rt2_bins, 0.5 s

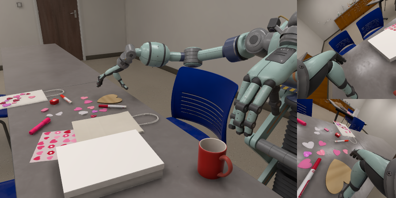R 494 -738 63, 1 3 -100, 64 -77 -2, 96, tips 15 -35 108, 21 128 109, 4 129 110, -13 129 106. L 544 127 277, 0 0 -100, -100 0 0, 96, tips 15 12 123, 21 -106 124, 4 -106 125, -13 -107 122. Camera 931 378 480, -47 -80 -37, -86 51 -1

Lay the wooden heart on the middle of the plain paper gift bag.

0 134 128 104 128 128 128 0 128 128 128 128 128 128 128 128 128 128 128 128 128 128 128 128 128 128 0 128 128 128 128 128 128 128 128 128 128 128 128
